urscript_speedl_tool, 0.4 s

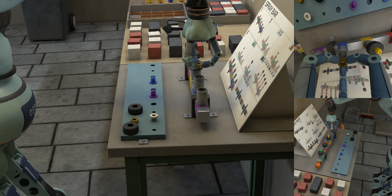R 129 513 1327, 1 100 0, 67 -1 74, 18, tips 0 -18 131, 15 8 131, -14 8 132. Base. Camera 647, -2 41 91, 100 4 0

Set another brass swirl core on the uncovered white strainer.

speedl(in_tool([0.000, 0.000, 0.059, 0.00, 0.00, 0.00]), a=5)
rq_move(250)
set_thumb([0.000, 0.000, 0.000])
set_index([0.000, 0.000, 0.000])
set_middle([0.000, 0.000, 0.000])
set_base([0.000, 0.000, 0.000])
